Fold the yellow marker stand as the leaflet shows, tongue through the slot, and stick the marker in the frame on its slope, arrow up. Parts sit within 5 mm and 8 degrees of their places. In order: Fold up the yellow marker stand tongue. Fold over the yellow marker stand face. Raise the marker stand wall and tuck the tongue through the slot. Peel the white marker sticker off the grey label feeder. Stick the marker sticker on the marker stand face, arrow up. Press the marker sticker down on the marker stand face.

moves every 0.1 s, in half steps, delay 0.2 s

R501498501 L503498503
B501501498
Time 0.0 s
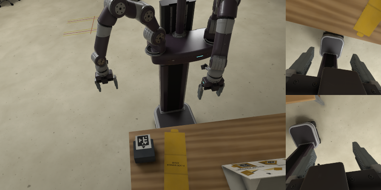C549 R429702445501600501401501487094e461586466 L571697413500600501401500487094e584586455

B502504491
B504508482
B507513474
R506496502 B509517465
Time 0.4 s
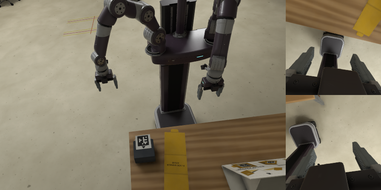C549 R429703447501600501401501489094e461587466 L570697412500600501401501489094e584586454

B511520457
L501500501 B513523450
B515526443
B517528437
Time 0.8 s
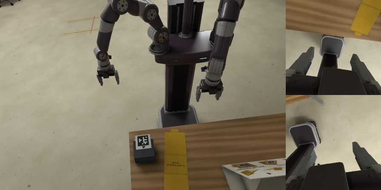C549 R431702458501600501400501500094e465586473 L567697407500600501400500501094e585585448

B518531432
B519533427
B521534424
B522535422
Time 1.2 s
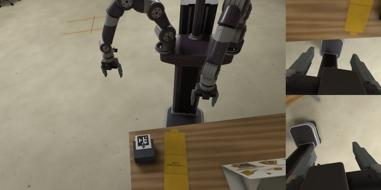C549 R435702477501600500402501520094e471586484 L558697399501600501402501521094e585586436

B522536420
B522537419
B521536420
B521535422
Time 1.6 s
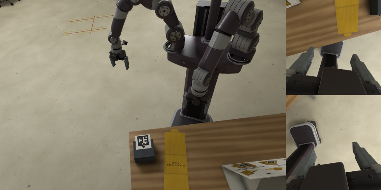C549 R447702497501600500410501543094e483586495 L547697392501600500410500544094e582586422

B521534425
B520533428
B518531432
B516529437
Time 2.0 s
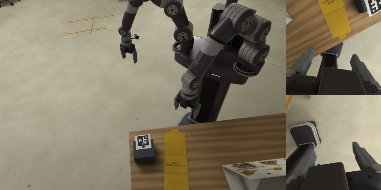C549 R460702512501600500421501561094e497587504 L536697389501600500421500562094e575586408

B515526443
B513523450
B511519458
B509516465
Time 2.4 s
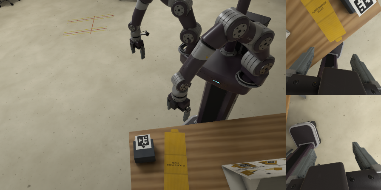C549 R475702523501600500435501576094e510587508 L526697387501600500435500576094e568586399

B507512473
B504508482
B502504492
hold
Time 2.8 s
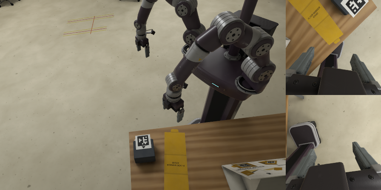C549 R485702529501600500444501583094e517587509 L519697387501600500444500583094e562586395

hold
hold
hold
hold
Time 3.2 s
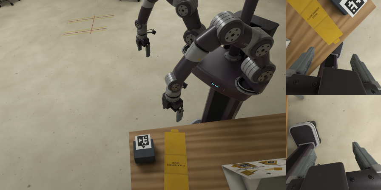C549 R486702529501600500445501583094e518586509 L519697388501600500445500584094e562586394

hold
hold
R504498498501500501460 L503500500500500500474
R506502490505494507460 L504512504500494500500
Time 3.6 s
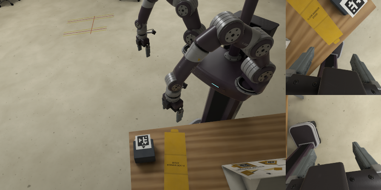C549 R486702529501600500445501583094e518586509 L519697387501600500445500584094e562586394

R510508480508488515460 L507524507500488500500
R511512470513484522485 L510536509500482500500
R510514461516480525500 L511542512501480501500
R507514458517478523500 L511544515500478503500
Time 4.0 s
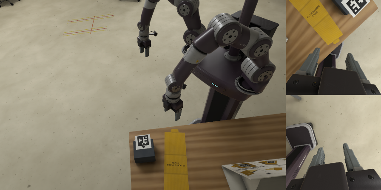C549 R486704527495600503441495581049e519585507 L519700388501600500441501581068e560587394

R503514460517476523500e508508475 L512546516499478501500e489512503
R500514460516476525500 L511546518500478500500
R499514456514474523500 L511546518500478500500
R496512456513472522500 L512548519501478501500
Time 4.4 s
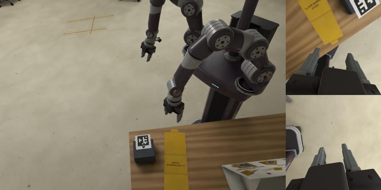C549 R487708518473595513430471566043e521586502 L521712392501600500427501569068e556592395

R497512458512470519500 L512550519500478503500
R499512459511468515500 L514554518499478501500
R499512462508464512500 L514556518500478500500
R502512462506464508500 L514556518501478501500
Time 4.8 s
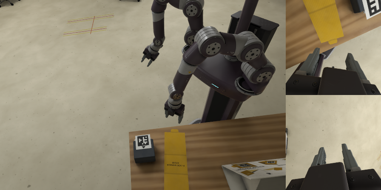C549 R487711508456589515424454546043e519590498 L523723396501600500416501555068e551600397

R502512462505464507500 L512556519500478503500
R502512462503462508500 L514558518501478501500
R503514460502462507500 L511558515501478501500
R505514459499462507500 L509556514500478503500
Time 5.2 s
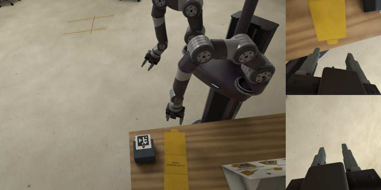C549 R486714501448585507418448524043e517595497 L526734400501600500409501542068e546610400

R506514457496462507500 L511552512500478503500
R510514455495462509500 L508548509500478500500
R513514452494464510500 L505544507500480500500
R515514450491464510500 L504534504500484503500
